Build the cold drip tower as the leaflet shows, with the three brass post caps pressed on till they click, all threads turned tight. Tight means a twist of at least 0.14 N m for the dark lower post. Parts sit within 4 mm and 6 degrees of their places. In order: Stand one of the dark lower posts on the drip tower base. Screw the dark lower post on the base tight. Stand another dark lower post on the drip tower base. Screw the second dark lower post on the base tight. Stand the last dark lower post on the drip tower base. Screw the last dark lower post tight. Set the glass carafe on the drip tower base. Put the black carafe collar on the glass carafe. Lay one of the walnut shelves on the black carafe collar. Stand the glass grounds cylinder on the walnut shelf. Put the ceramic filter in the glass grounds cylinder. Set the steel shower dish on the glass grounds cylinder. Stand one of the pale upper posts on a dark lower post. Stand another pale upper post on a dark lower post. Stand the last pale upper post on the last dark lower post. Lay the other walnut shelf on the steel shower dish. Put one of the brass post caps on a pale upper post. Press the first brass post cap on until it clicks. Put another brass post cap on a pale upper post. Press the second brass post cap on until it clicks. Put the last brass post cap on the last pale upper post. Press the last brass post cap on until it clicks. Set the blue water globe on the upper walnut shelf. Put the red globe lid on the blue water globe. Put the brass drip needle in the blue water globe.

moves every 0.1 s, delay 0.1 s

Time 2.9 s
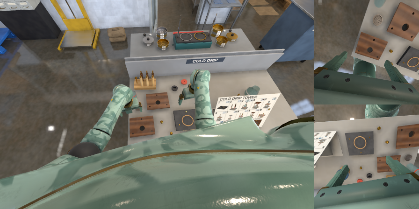C561 R547663343500600501403500476110e545610271 L458673329500600500597500525110e441604260

hold
R500499500
R500498501500499499500
R500497502501497497500
R500495503501495495500
R499492504501492493500
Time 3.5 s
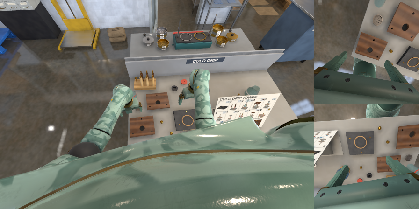C561 R547662344503600501404503473110e545609271 L458673329500600500597500525110e441604260

R499490507501491490500
R499488508502489488500
R499485509502487486500e505499505
R498482510503486484500e507499506
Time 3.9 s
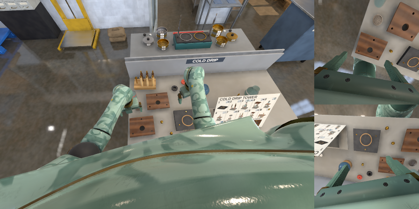C561 R547658347518598505411518459110e546609273 L458673329500600500597500525110e441603260

R497479512504485482500e506499507
R495475512505484481500e505499507
R494470514506483478500e505499508
R493463518508482475500e506497511
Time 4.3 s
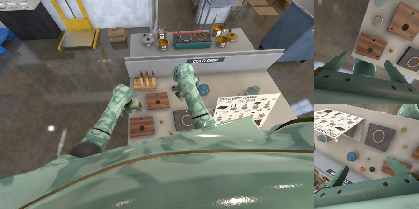C561 R545648352542589518431544442110e548609276 L458673329500600500597500525110e441604260

R494450524513482471500e507496515
R496432531518484468500e508493520
R498413536523487467500e508490527
R500394535529492466500e509486533
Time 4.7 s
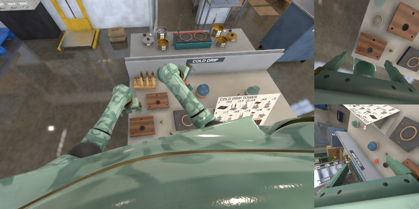C561 R543623364567557548474578444110e551606285 L458673329500600500597500525110e441603260

R500377528533496465500e510482537
R500365515537501466500e510477540
R498358496540506467500e510472542
R495360474542512468500e511468542
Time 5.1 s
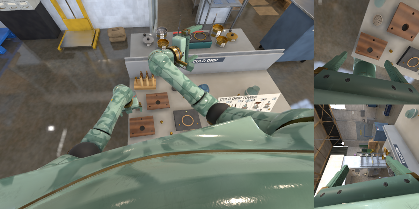C561 R542570373578490562521597489110e555596301 L458673329500600500597500525110e441604260

R491368451544516471500e512464540
R487382431545519474500e513460538 L500499499
R484403416546522477500e514457535
R481427405548525481500e515455531
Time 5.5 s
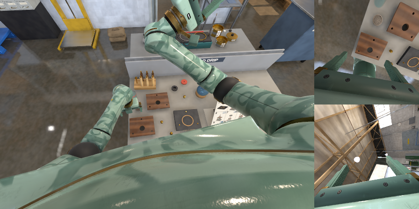C561 R538516350571431516561571534110e561580317 L458673329500600500597500525110e441604260

R478452401548527486500e516453527
R477477403549527490500e517451523
R477501411549526494500e518451518
R478521424549524498500e518451514
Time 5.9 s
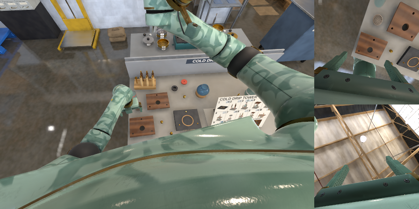C561 R528500309549435442587529541110e567560327 L458673329500600500597500525110e441603260

R480536439549523501500e518452510
R482546456549521503500e521454505
R485552475548518504500e518454502
R489554492547514505500e518457499
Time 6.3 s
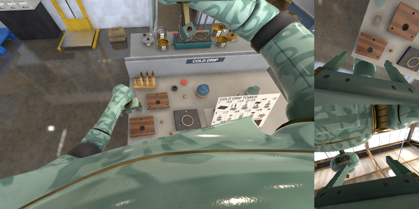C561 R520517285524493403597507523110e575541330 L458673329500600500597500525110e441604260

R492552507545511506500e519461496
R496546520544509506500e519462493
R499540529542507505500e516466492
R503532536539505504500e515471491
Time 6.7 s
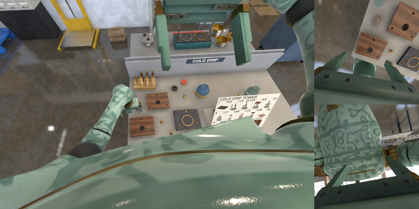C561 R517538290507555417599504511110e583525327 L458673329500600500597500525110e441603260

R506524540536504503500e516473489
R507517542533503503500
R509510541530501502500
R510504538527501500500
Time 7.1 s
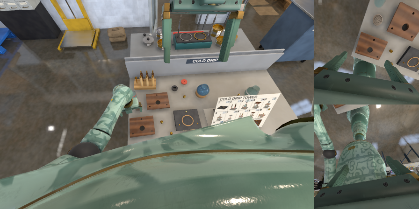C561 R519548307499589454600505508110e589515323 L458673329500600500597500525110e441604260

R510500535524501500500
R509497530521500500500
R508496525517500499500
R507495520514501499500
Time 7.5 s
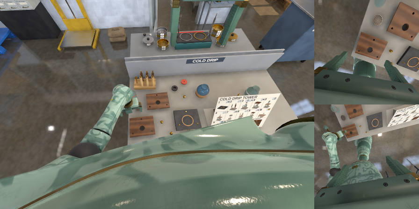C561 R523548322499599486600502508110e593510319 L458673329500600500597500525110e441604260

R505495515510501499500
R504497510507500500500
R502499505
hold
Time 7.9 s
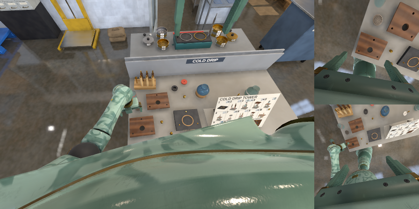C561 R525546328500600500600500508110e595508317 L458673329500600500597500525110e441604260

hold
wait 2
R500499499
R500499498
hold
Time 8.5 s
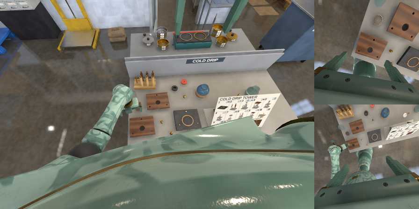C561 R525546328500600500600500508110e595508317 L458673329500600500597500525110e441604260

hold
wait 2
L497499503502500501500
L491497510504501503500
L484493518508502506500
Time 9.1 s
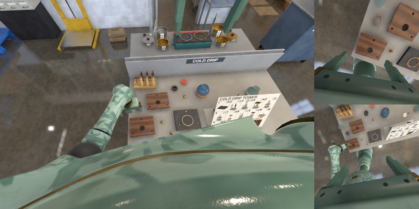C561 R525546328500600500600500508110e595508317 L457673330499600502597501524110e440603260

L477490526511503509500
L471485534515504511500
L466479541519506513500e477494508
L463472546522508515500e472492508
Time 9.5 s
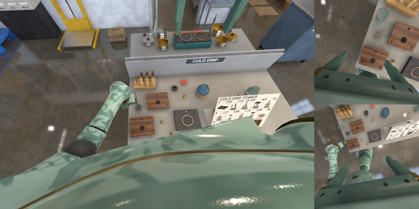C561 R525546328500600500600500508110e595508317 L446667343485597521597510521110e433602263

L461463551524511517500e470490509
L463454554526515519500e468489509
L466446555528519521500e464486508
L473440551528523522500e462483507
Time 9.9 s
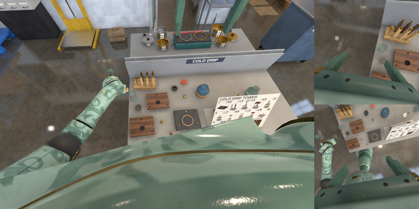C561 R525546328500600500600500508110e595508317 L430650365469576557595531510110e419597267

L481437545527527524500e459479505
L490438535525531526500e457476504
L500444524521535528500e456472501
L507456509516538529500e456469498
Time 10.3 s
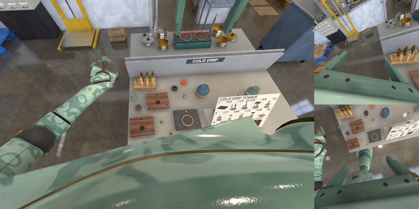C561 R525546328500600500600501508110e595508317 L423624383480538590577564491110e402586269

L509472494511541531500e456467494
L511482484506541530500e460466492
L515481484504538526500e469467496
L519473487503536521500
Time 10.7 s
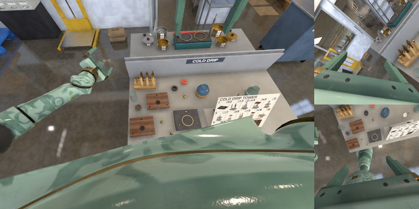C561 R525546328500600500600500508110e595508317 L428613380522525594529591469110e386572267

L519472486501535520500
L514476481499533522500e485470501
L505482476497530524500e487471501
L494489472495528524500e488472499
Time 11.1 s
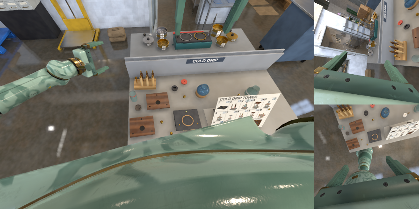C561 R525546328500600500600500508110e595508317 L434602373555537575482593467110e378559267

L484493469493525525500e488473497
L475495468491522525500e489473496
R500499500 L467495468489518525500e490474495
L461493468488515525500e491475493
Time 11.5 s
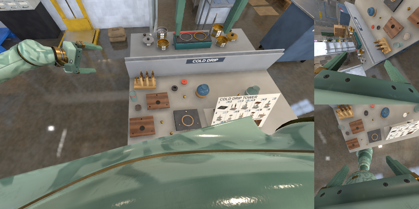C561 R525546328500600500600500508110e595508317 L426600361557566549440574471110e374548265

L456492468487512524500e492478492
L454489469487508522500e493478493
L455487470487505520500e494480493
L457484471487503518500e495482493
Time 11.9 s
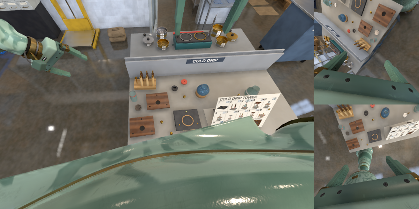C561 R525546328500600500600500508110e595508317 L407596347536589528415544471110e370538261

L460483472488501516500e495484491
L463483474489499515500e496485493
L468482477490498513500e497486493
L473483479491497510500e497490493
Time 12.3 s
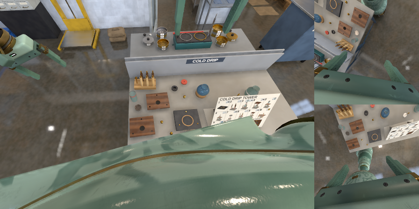C561 R525546328500600500600500508110e595508317 L390589336515598512408518466110e368532258

L478485482493497508500
L482487485494497507500
L487489487495497506500
L491491491497498504500
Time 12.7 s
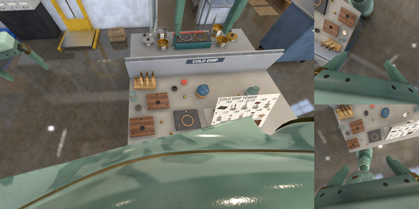C561 R525547328500600500600500508110e595508318 L381584328503600503408504460110e367529255

L495495495498499502500
L498498498
hold
hold
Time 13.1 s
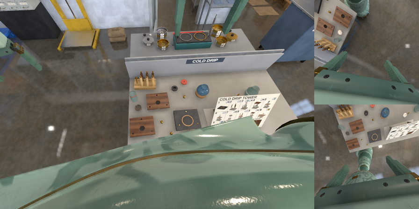C561 R525547328500600500600500508110e595508317 L379582326500600500409500459110e367528255

hold
B501497493
B504489479
L502499500 B507479462
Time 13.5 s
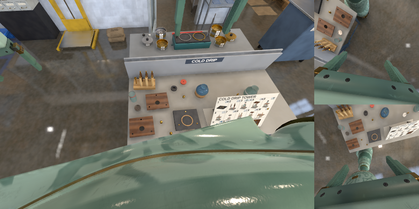C561 R525546328500600500600500508110e596508319 L379582327501600500409501459110e369528256

R506501503500500500500 B509472448
B510468440
B510468439
B509472446
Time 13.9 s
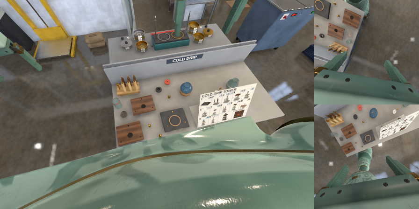C561 R525547327500600500600500508110e594508316 L379582326500600500409500459110e366528254

B507479460
B504488478
B503495488
B505493482
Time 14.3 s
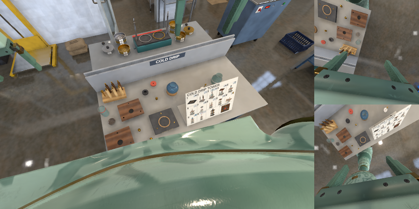C561 R525547328500600500600500508110e594508317 L379582326500600500409500459110e366528255

B510486466
B515480450
B518475439
B518474437
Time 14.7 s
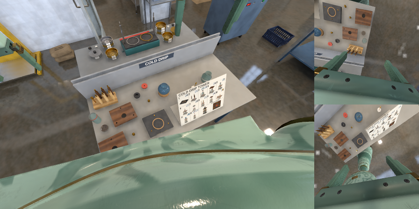C561 R525547328500600500600500508110e595508318 L379582326500600500409500459110e367528255

B517476442
B514481453
R496498494 B509488470
B503495488
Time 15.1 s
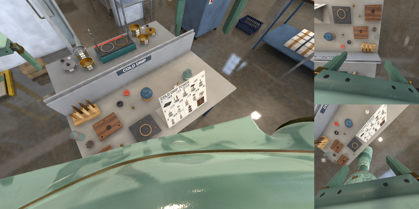C561 R525547328500600500600500508110e594508317 L379582326500600500409500459110e366528254

hold
hold
hold
hold
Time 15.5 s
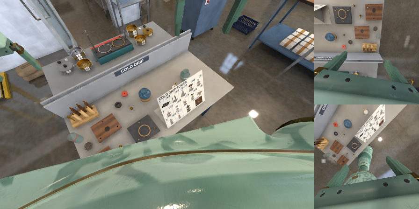C561 R525547328500600500600500508110e595508318 L379582326500600500409500459110e367528255

hold
hold
hold
hold
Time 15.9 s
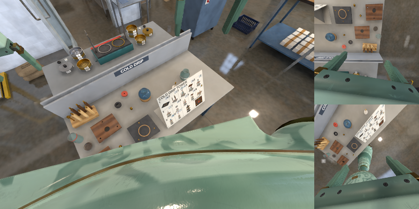C561 R525547328500600500600500508110e595508317 L379582326500600500409500459110e367528255

hold
hold
R501502500 L501502500
R500505500e500506500 L500505500e500506500
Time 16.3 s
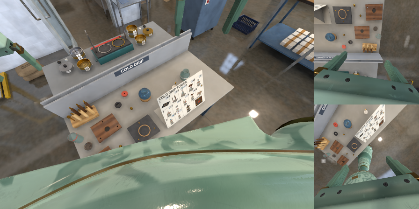C561 R525547328500600500600500508110e595508318 L379582326500600500409500459110e367528255

R500509499e500510500 L500508499e500511500
R500512499e500514501 L500512499e500515500
R500514500e500516501 L500515500e500517500
R500519500e500519501 L500519500e500520500
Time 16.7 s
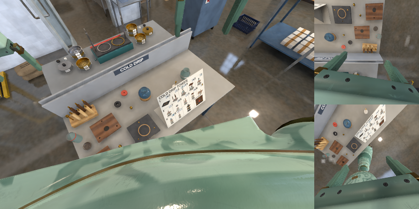C561 R525547328500600500600500508110e595509318 L379582326500600500409500459110e367529255

R500522500e500521501 L500521500e499521500
R500524499e501523502 L500524499e499523500
R500521499e501521501 L500522499e499521500
R500519500e500520501 L500520500e500520500
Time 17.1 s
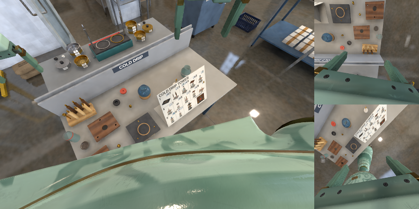C561 R525549327500600500600500508110e595510318 L379584326500600500409500459110e367530254

R501519500e500520501 L501519500e500520501
R501518499e500519501 L501517500e499519500
R500518499e500519501 L500518499e499519500
R500519500e500520501 L500520499e499521500
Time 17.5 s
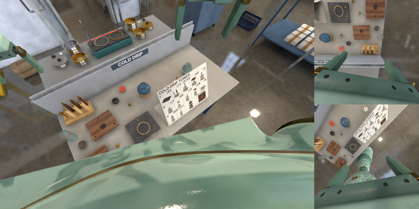C561 R526549327500600500600500508110e595510318 L379584325500600500409500459110e367530254

R500519500e499521501 L500519499e499521501
R500522500e500523502 L500521500e499523501
R500521500e500522502 L500521500e499522501
R500519499e500520502 L500520500e499521501
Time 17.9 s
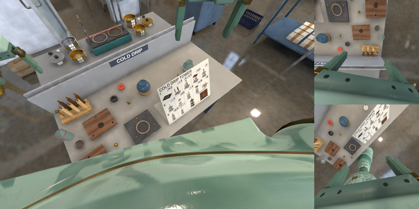C561 R526549326500600500600500508110e595510318 L379584324500600500409500459110e366530253

R500518499e500519502 L500518500e499520501
R500518499e500518502 L501517499e499519501
R500516500e500517502 L501516499e499517501
R500515500e500516502 L500515500e499516501
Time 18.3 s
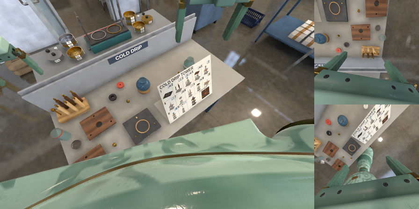C561 R526549325500600500600500508110e596511317 L380584323500600500409500459110e366531252

R500515500e500516502 L500515500e499516501
R500515500e500517502 L500516499e499516501
R500517500e500518502 L500517499e499518501
R501518499e500518502 L500517500e499519501
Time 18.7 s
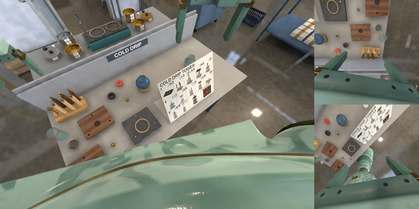C561 R526549324500600500600500508110e596511317 L380584322500600500409500459110e366531251

R501516499e500517502 L500516500e499517501
R500515500e500517502 L500515500e499516501
R500519500e499520503 L500519499e498520501
R500521499499500500500e500522504 L500520499e498522502
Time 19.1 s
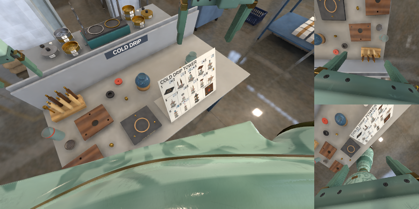C561 R527549322500600500600500508110e596511317 L380584320500600500409500459110e366531250

R500517500e500519503 L500517500e498520501
R500518500e500520503 L500518500e498520502
R500523499e500524504 L501523499499500500500e498524502
R500523499e500524505 L500523500e498525502
